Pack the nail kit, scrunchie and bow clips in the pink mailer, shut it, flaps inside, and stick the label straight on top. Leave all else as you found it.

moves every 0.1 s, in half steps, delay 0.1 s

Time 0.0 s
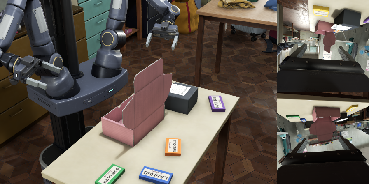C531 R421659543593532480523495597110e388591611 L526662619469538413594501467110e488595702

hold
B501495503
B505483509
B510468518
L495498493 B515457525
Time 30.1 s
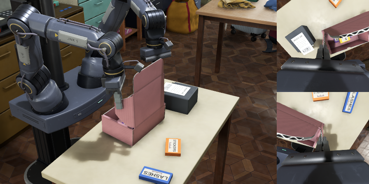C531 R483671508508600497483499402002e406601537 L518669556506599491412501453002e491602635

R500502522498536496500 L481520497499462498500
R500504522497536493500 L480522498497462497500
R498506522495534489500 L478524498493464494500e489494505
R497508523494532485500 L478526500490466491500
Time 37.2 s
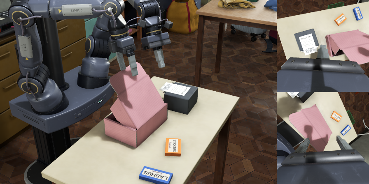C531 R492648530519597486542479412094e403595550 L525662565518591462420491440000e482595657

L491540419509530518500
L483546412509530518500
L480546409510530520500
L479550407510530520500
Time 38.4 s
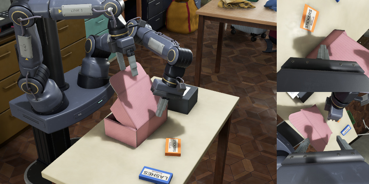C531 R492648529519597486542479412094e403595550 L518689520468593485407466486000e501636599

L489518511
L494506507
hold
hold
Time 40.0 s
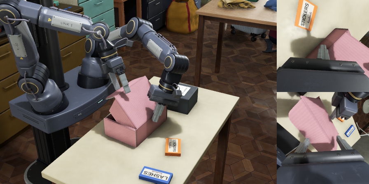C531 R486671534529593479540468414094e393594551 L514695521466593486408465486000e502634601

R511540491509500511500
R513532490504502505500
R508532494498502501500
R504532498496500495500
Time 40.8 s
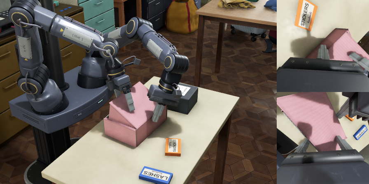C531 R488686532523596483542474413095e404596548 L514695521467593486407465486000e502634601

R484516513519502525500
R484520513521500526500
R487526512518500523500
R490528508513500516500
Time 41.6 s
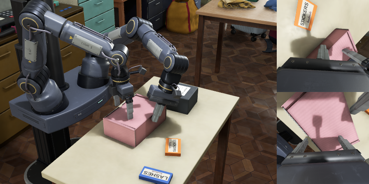C531 R485693535503600497545496411106e413599544 L514696522466593486407465486000e502634601

R486448512503500503460 L506446500498498501526
R487416512504494498460 L508434514493490505500
R492406508507488495460 L508440531487482512500
R511432489509480490500 L509462542485476517500
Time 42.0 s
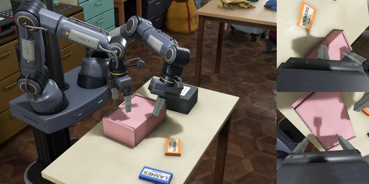C531 R483683536503600499546497411105e408597546 L515687522465592483409463484000e502631603

R531466466508472484500 L506484547486474519500
R544486449509468481460 L506496552486474519500
R547492446509468481460 L504496552484472519500
R548496443509468481460 L502496553483472518500
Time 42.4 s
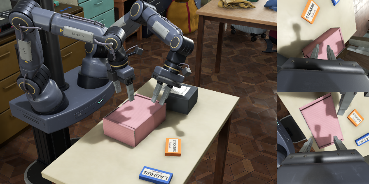C531 R487673531511599506560498420073e406598542 L517682531459586468417451474026e508621622

R545498447510470483460 L503496550485474517500
R537498454509474485463 L505496550486474519500
R529498466505480487500 L506498552484474519500
R516498481 L507496553483472518500
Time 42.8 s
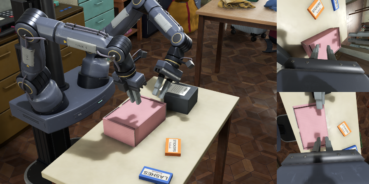C531 R498673519521596518576495436015e413604534 L518681541457575450431437464026e509614640

L506496552485474517500
R499498503500500500500 L506496552483474518500
L508496551484474519500
L508496551486474519500
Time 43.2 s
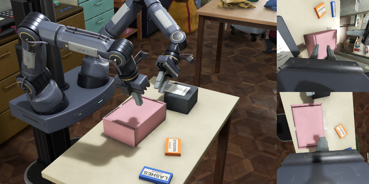C531 R501673515524595521580493441000e414606532 L520681553460562433449424460026e508611656

L508498551485474517500
L508502551483474518500
L508504551483474518500
L509506548485474517500
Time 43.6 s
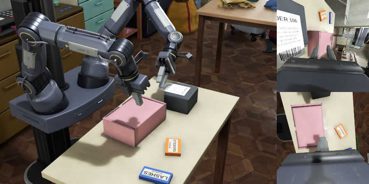C531 R501673516524595521580493441000e415606532 L522681565469546417471412462026e505610669

L509508548484472519500
L509512548484472519500
L509514548485474517500
L508518546483474518500
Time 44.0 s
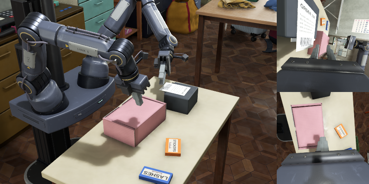C531 R501673516524595521580493441000e415606532 L524682574480534408489406467026e503611679

L509520544483474518500
L509524544485474517500
L509526544485474517500
L510524539489478515500
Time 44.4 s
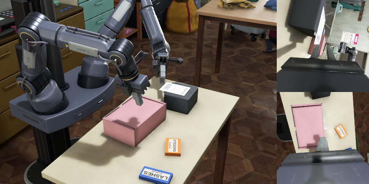C531 R501673516524595521580493441000e415606532 L527687585498520402509402480026e504615686

L505516528489484511500
L499508513494492507500
L500504504
hold
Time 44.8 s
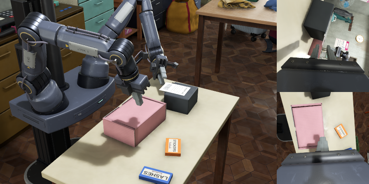C531 R501673516524595521580493441000e415606532 L528691592509513401520403489026e506619691

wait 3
L497498499
hold
L497498499
hold
hold
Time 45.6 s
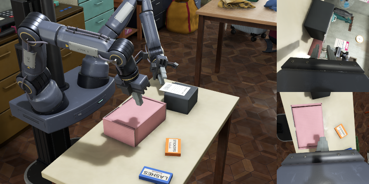C531 R501673516524595521580493441000e415606532 L528691592508513401520403489026e506619691

L495500478
L493504457499498498474
L496506454
L499504461
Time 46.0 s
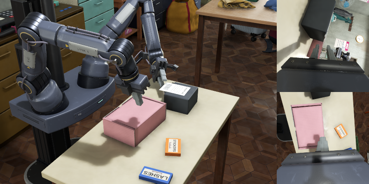C531 R501673516524595521580493441000e415606532 L528692586509512401519402490026e509621689

L499500477
hold
R497500499
hold
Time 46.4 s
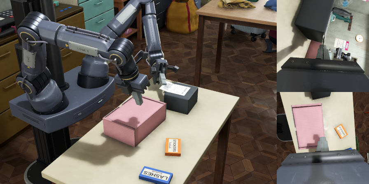C531 R501672516524595521580493441000e415606532 L528691582509511401517402491000e512623687

L497510499504500505500
L497506499
L497490499
L497468499e470468501
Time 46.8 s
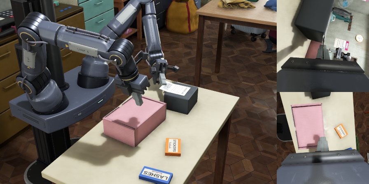C531 R501673516524595521580493441000e415606532 L528691582509511401518402490000e512623687

L494442500e452450500
L487432501e441442494
L476426488e437442489
L459428469500502500500
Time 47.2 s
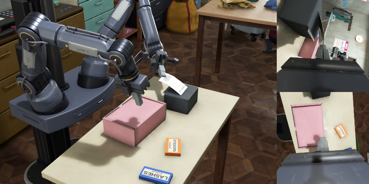C531 R501673516524595521580493441000e415606532 L527679581509513401519402489000e503614687

L446456447500504500500
L436484429500506500500
L434500423500506500500
L431504422500506500500
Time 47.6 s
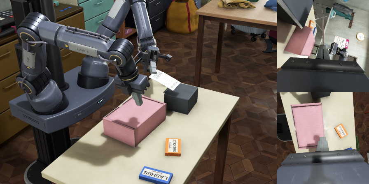C531 R501673515524595521580493441000e415606532 L515671568506513401519403488000e498608682

L432504424500506500500
L429504421500506500500
L431504420500506500500e535514416
L435508427500506500500e528516415
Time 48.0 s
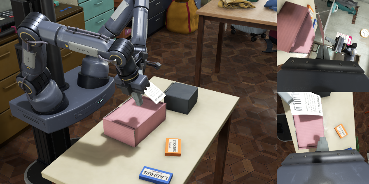C531 R501673516524595521580493441000e415606532 L502672553502513401519403487000e507611668

L445522445500504500500e525520418
L455538464
L471546486500502500500
L482546503
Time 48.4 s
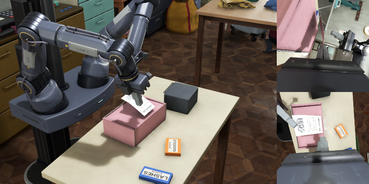C531 R501673515524595521580493441000e415606532 L490677540499513401518403487000e512615650

L489540509
L490536508
L493522505
hold
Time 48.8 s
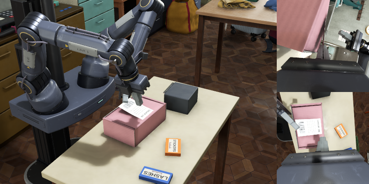C531 R501673515524595521580493441000e415606532 L487687541498513401518403487000e517622643

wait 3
L501500502
hold
L501500502
hold
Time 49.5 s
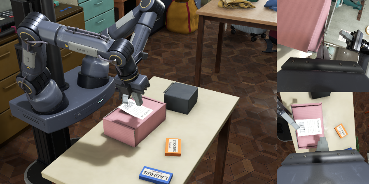C531 R501673515524595521580493441000e415606532 L487688541498513401518403487000e518622643

hold
R508512514
R518530527500498500500
R526546541
R532554547
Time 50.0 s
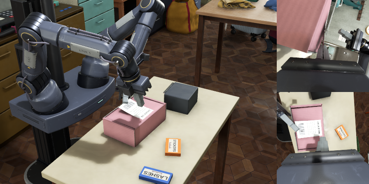C531 R503676518524595522581493441000e416607532 L487688541498513401518403487000e518622643

R529556544499498498500
R521552535
R512542519
R503530507500500500500 L498498501499500498512
